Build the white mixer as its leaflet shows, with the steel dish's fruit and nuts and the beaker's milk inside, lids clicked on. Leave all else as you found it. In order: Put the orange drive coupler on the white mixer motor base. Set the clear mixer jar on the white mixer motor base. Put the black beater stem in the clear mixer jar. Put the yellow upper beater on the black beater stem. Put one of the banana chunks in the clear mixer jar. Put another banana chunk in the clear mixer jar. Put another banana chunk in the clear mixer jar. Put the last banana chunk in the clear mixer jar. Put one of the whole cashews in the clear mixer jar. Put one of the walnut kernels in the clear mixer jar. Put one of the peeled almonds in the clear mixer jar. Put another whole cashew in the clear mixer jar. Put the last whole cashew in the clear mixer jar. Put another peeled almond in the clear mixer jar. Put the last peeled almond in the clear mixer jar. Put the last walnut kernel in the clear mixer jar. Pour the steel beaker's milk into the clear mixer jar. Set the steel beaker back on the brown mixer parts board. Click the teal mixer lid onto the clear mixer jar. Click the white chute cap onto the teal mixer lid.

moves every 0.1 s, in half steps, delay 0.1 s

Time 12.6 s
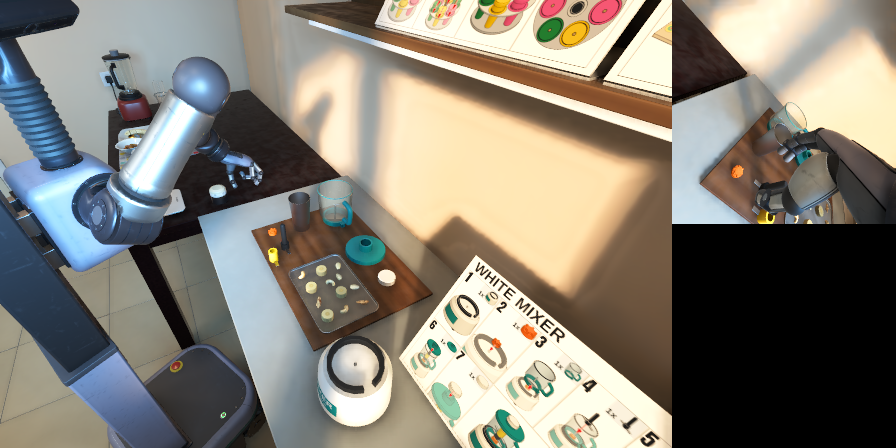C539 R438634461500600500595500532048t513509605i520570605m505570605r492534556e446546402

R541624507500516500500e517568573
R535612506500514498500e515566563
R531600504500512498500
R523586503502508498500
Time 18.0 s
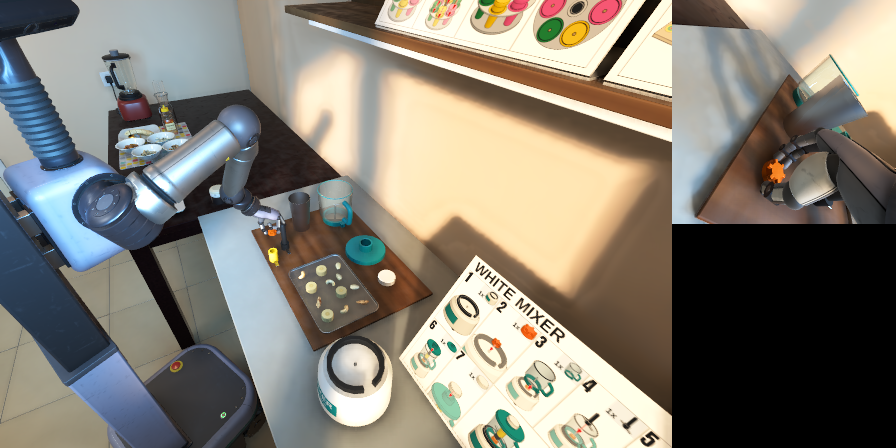C539 R449677464500600500597500525025t513519605i520557606m505556605r492534556e450571422

Rt500501500i500499500m500499500
Rt500505499i500497499m500498499r500500499
Rt500510497i499496498m500496498r500500498
Rt501513496i499494498m500495497r500500497
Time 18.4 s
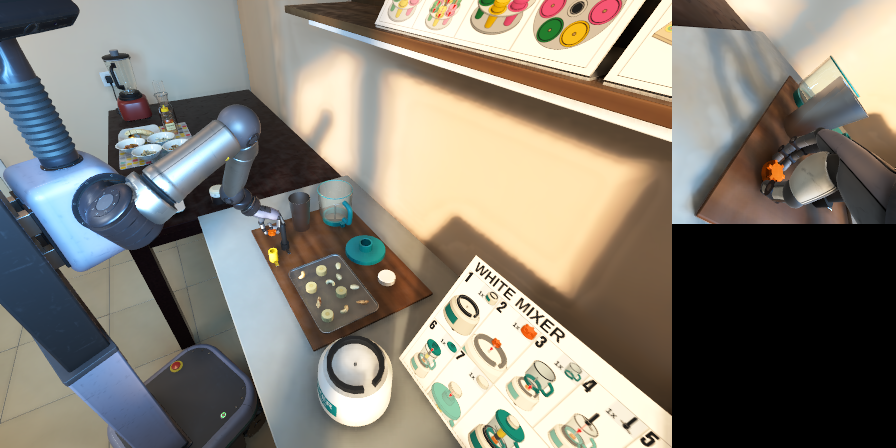C539 R449677464500600500597500526023t513520605i520555606m505555606r492534555e450571422

Rt501512497m500495498
Rt501512497i499494499m500494498r500500498
R500496500r500500498
R498484500r500500498
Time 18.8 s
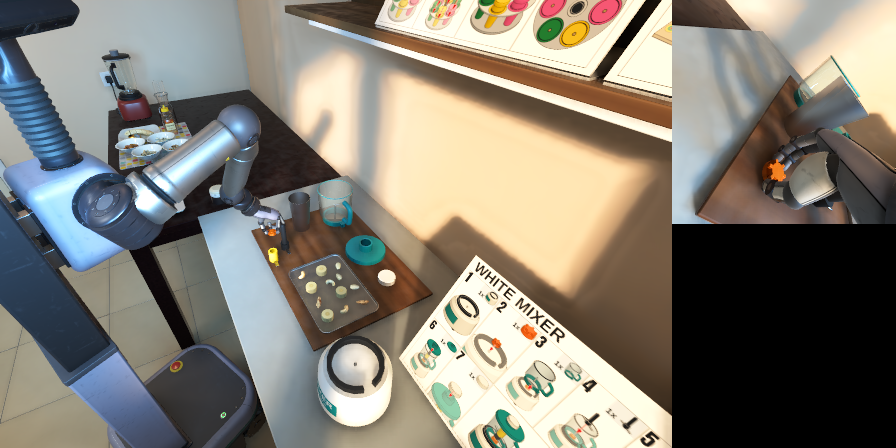C539 R449677463500600500596501526021t513521604i520555605m505555605r492534552e450571422

R498470500502500498500
R498448500502504498500r500500498
R500430500502508498500
R502410496500514500500
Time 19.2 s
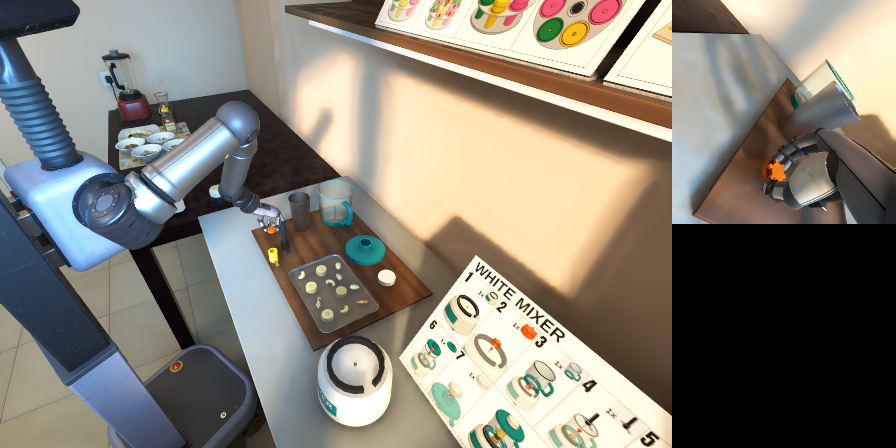C539 R449673464500600500597500526021t513521604i520555606m505554605r492534550e449568421

R507394489500518500500r500501498e498432446
R519386470500522500500e503428425
R535388452500526500500e509432408
R552404429500528500500e516442395
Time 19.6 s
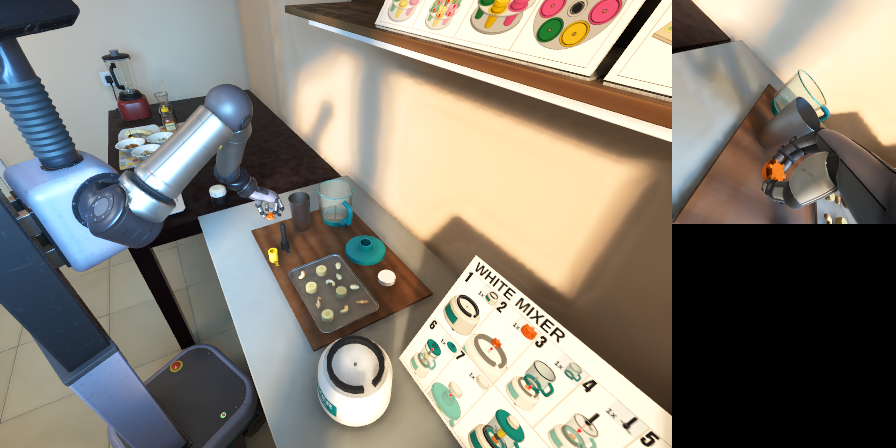C539 R451655461501600501599499515021t513521604i520555606m505554605r492535548e449554409

R564420414498530500500r500501499e519454387
R573440403498532500500e521468385
R578456396498534500500e521480385
R580468392498534500500e519490387
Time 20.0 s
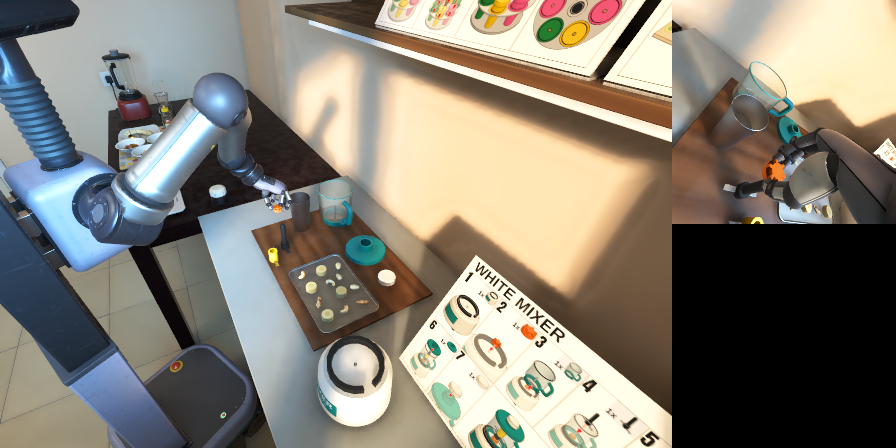C539 R461643449500600501600500500021t513521604i520555606m505554605r492536547e452548394

R582476390500536500500e515498389
R579480388500536500500e509504392
R579482386500538500500e504508395
R575482384498538500500e498512396
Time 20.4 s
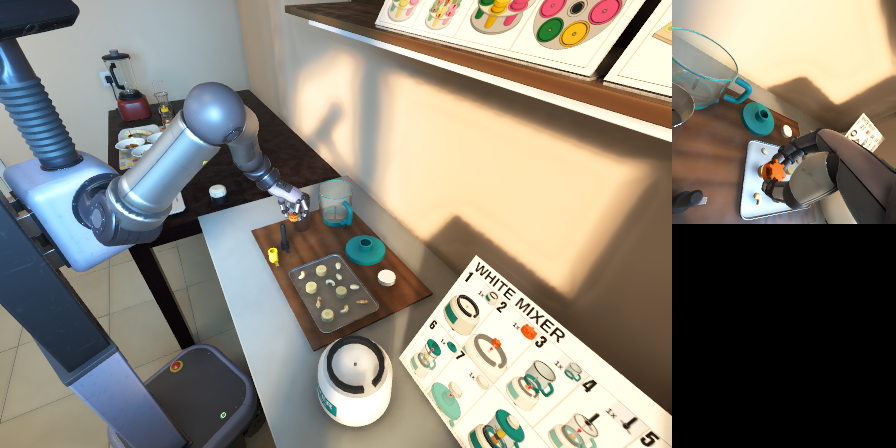C539 R476638428500600501597500477021t513521604i520555606m505554605r492536547e454548371

R569484387498536498500
R553486405498530498500
R536492429498522500500e464470482
R526492447498516498500e433426548
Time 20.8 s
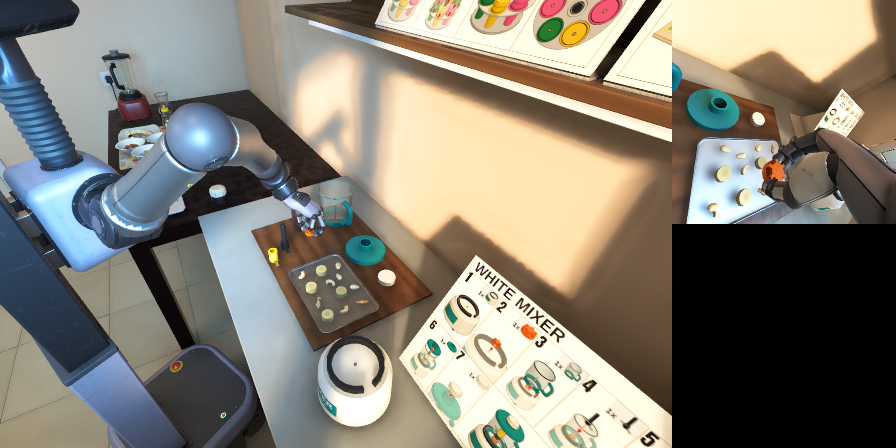C539 R486636412500600501592501461021t513521604i520555606m505554605r492536547e453549359

R523490455498514498500e431422563
R521488459500514498500e442442553
R524488449500518498500e452460540
R535488421500524500500e451462542
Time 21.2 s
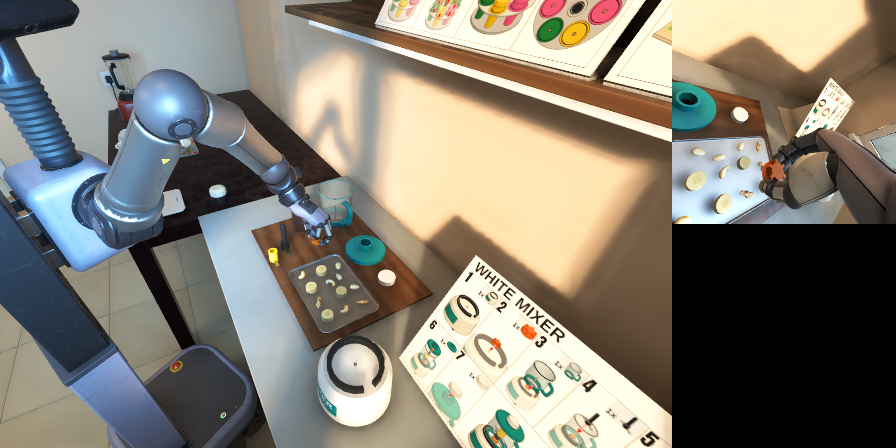C539 R490635404500600500588500453021t513521604i520555606m505554605r492536547e444539366

R542484396500530500500e452466540
R544480380500534498500e460474533
R541480370500536498500e471482530
R539480367500536498500e481490530
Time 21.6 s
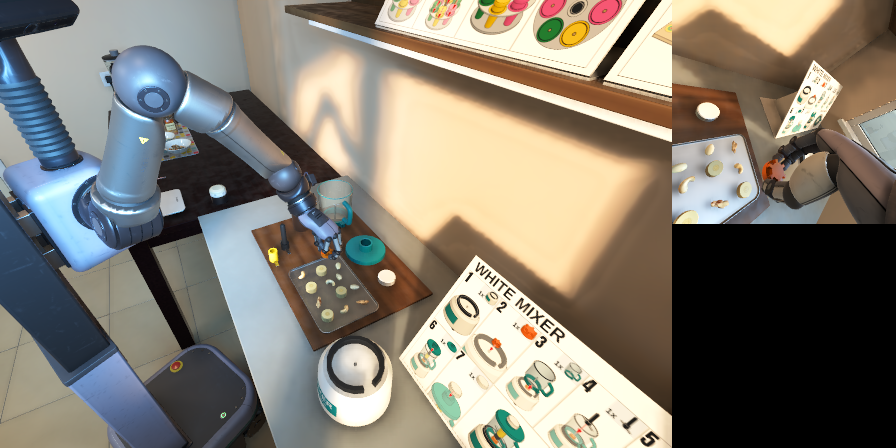C539 R497632386500600501578500438021t513521604i520555606m505554605r492536547e435533373

R536482365500534500500e493496529
R534484365498532500500e507504525
R532490365498532498500e522512520
R531500369498530498500e536520518
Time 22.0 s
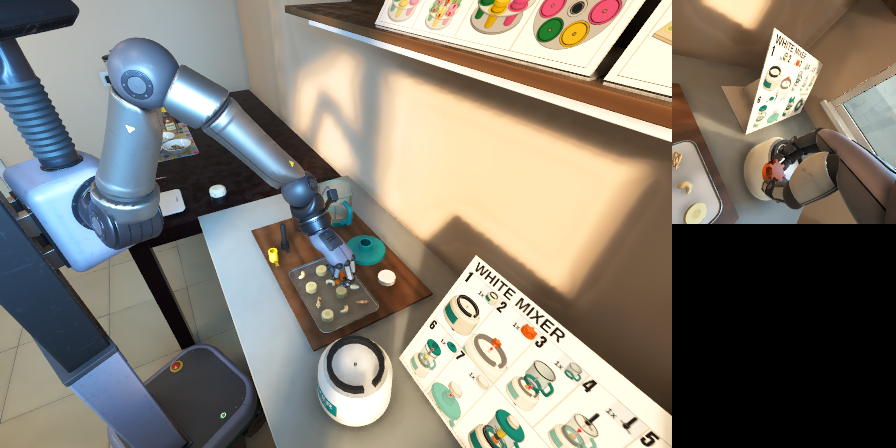C539 R503630366499600501566501425021t513521604i520555606m505554605r492536547e434532376

R530514376498526498500e550530514
R526532392498524498500e559538509
R522546411498520498500e565544502
R515560436500516500500e563548503
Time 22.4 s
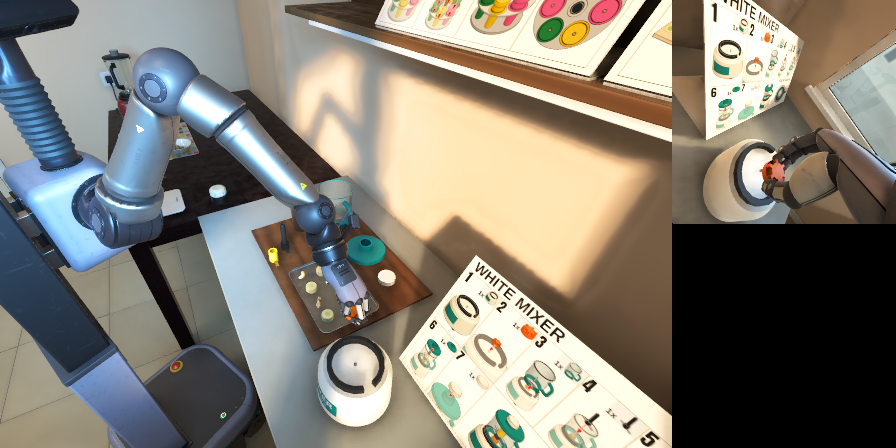C539 R508633343500600501552500415021t513521604i520555606m505554605r492536547e444538377

R509564457500512500500e559550507
R503562475500510500500e550546512
R501554488e540540515
R500542496e530532515
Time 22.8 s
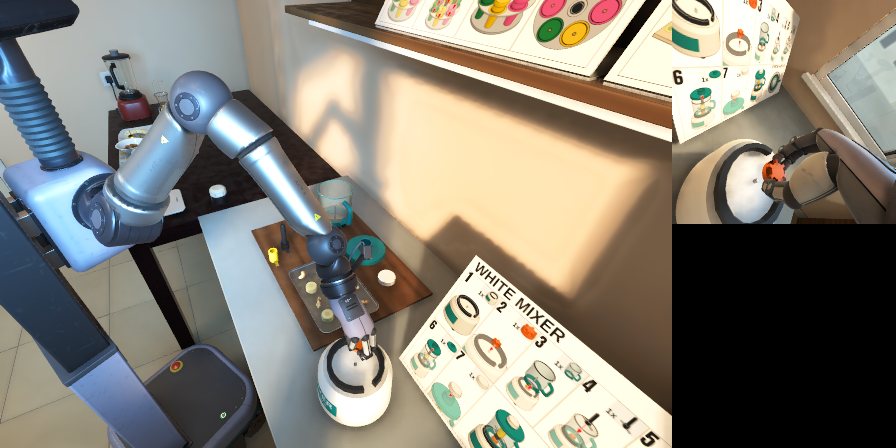C539 R510642336500600501546501411021t513521604i520555606m505554605r492536547e451544378

R500528500e522524512
R498516500e513516509
R498508502e507508505
Re504504502
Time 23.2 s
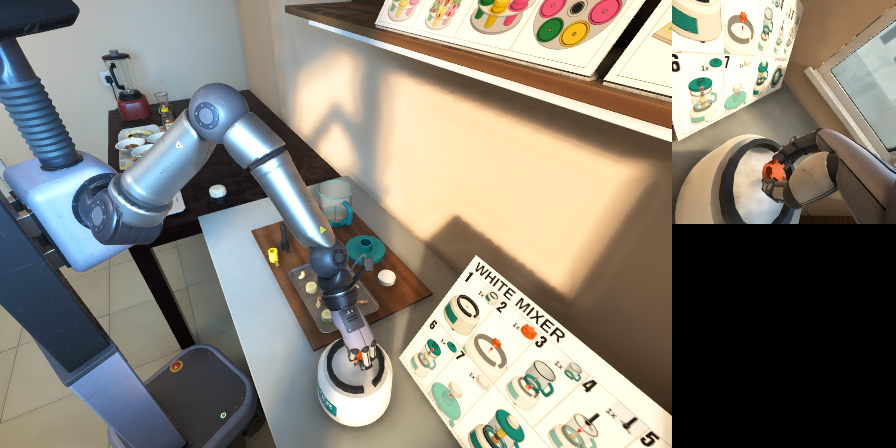C539 R510649335500600501545500411021t513521604i520555606m505554605r492536547e455549381

R498500502
hold
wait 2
R496502500
R494504499
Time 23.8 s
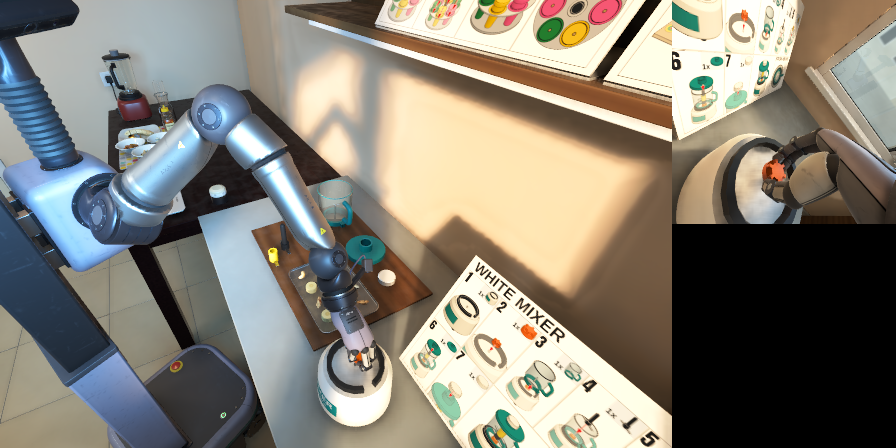C539 R510649335500600501545500411021t513521604i520555606m505554605r492536547e456549381

R494506499
R494508497
R494508499
R494508499
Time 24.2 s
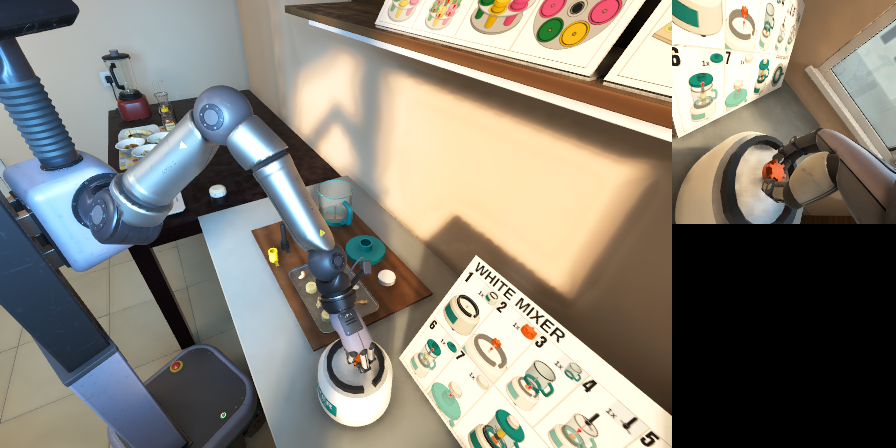C539 R510650335500600500545500411021t513521604i520555606m505554605r492536547e456550382

R494508501
R496508500
R498508500
R498508500
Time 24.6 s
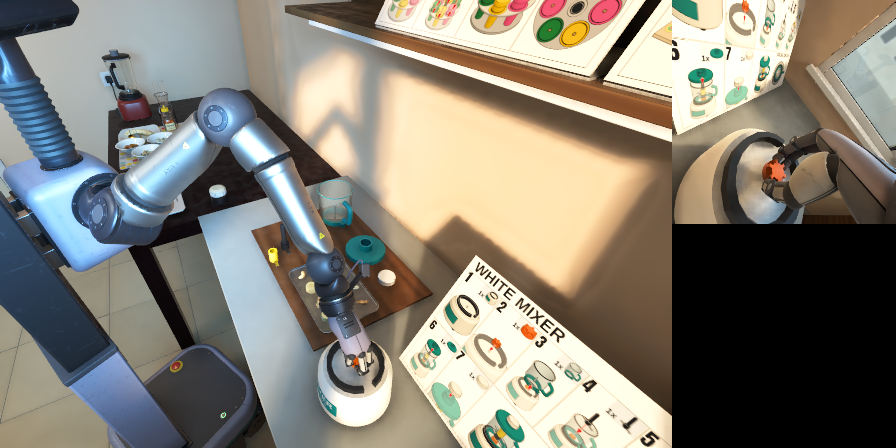C539 R509652335500600500545500411021t513521604i520555606m505554605r492536547e457551383

R498508500
R498508500
R498508502
R498506502
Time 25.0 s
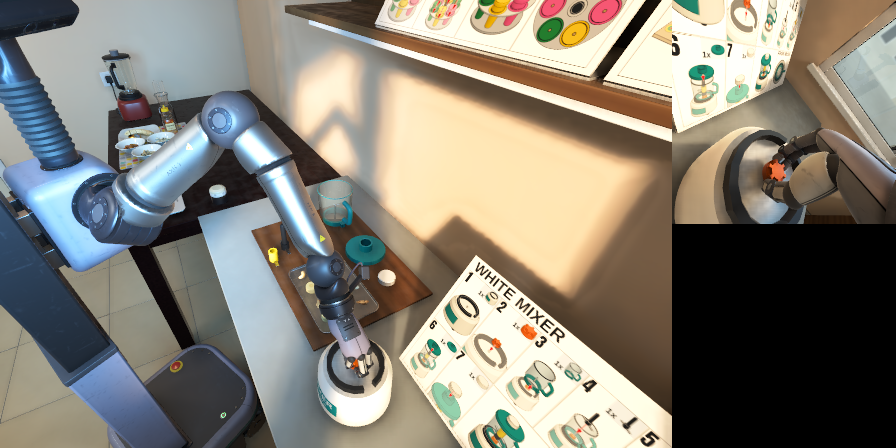C539 R509653335500600501545500411021t513521604i520555606m505554605r492536547e458552383

R500506502
hold
hold
hold
